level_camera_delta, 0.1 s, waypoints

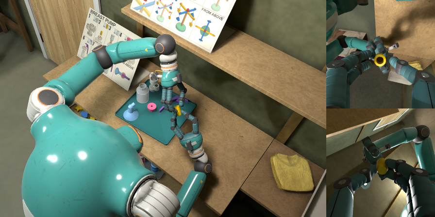R 114 883 657, -44 -70 57, -83 55 3, 12, tips 0 -14 145, 12 16 146, -12 14 146. L 100 859 678, 24 87 -44, 65 19 73, 33, tips 0 25 145, 12 -25 147, -12 -24 147. Base. Camera 1176, 5 79 61, 100 -6 0

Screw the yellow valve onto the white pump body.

R500502500500500500489t500511495i500490497m500491497 L495495515500501500501t500500500i500500500m500500500 B500500500
